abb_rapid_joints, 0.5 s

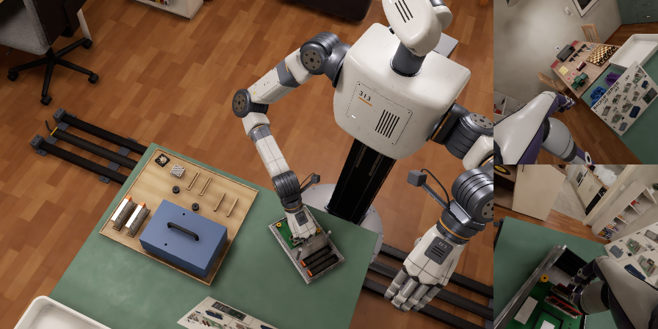R joints 16 33 -57 113 39 -53 -11, 354 -13 57, 0 5 -100, 36 93 5, 0, tips 14 40 124, 23 53 126, 4 54 125, -10 43 56, -22 41 51. L joints 109 54 -66 104 82 -102 47, 522 259 602, 0 0 -100, -100 0 0, 96, tips 15 12 123, 21 -106 124, 4 -106 125, -13 -107 122, -28 -104 102. Torso joints 782. Base. Camera 954 171 1487, -42 -30 -86, -62 79 3
T_ROB_R: MoveAbsJ [15.7,33.2,-57.4,112.7,39.3,-53.2,-11.5], vmax, fine, tool0;
T_ROB_R: g_MoveTo 0.0;
T_ROB_R: Set_thumb [13.7,39.6,123.8];
T_ROB_R: Set_index [22.8,53.2,125.6];
T_ROB_R: Set_middle [4.5,53.6,124.9];
T_ROB_R: Set_ring [-9.7,42.9,55.8];
T_ROB_R: Set_little [-21.9,41.4,51.1];
T_ROB_L: MoveAbsJ [109.0,53.9,-65.7,103.5,81.8,-101.6,46.6], vmax, fine, tool0;
T_ROB_L: g_MoveTo 96.0;
T_ROB_L: Set_thumb [15.1,12.0,123.1];
T_ROB_L: Set_index [21.1,-105.7,124.2];
T_ROB_L: Set_middle [4.0,-106.2,125.3];
T_ROB_L: Set_ring [-12.5,-106.9,121.5];
T_ROB_L: Set_little [-28.1,-104.4,102.2];
Set_torso [781.8];
Set_base [0.0,0.0,0.0];

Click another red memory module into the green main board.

T_ROB_R: MoveAbsJ [15.3,33.2,-57.8,110.2,40.5,-51.1,-12.8], vmax, fine, tool0;
T_ROB_R: g_MoveTo 0.3;
T_ROB_R: Set_thumb [15.7,63.6,112.8];
T_ROB_R: Set_index [20.2,39.4,119.6];
T_ROB_R: Set_middle [5.5,41.6,117.9];
T_ROB_R: Set_ring [-9.8,43.1,55.7];
T_ROB_R: Set_little [-21.4,41.0,52.0];
T_ROB_L: MoveAbsJ [108.9,53.8,-65.8,103.3,81.7,-101.5,46.5], vmax, fine, tool0;
Set_base [-0.1,0.1,0.0];
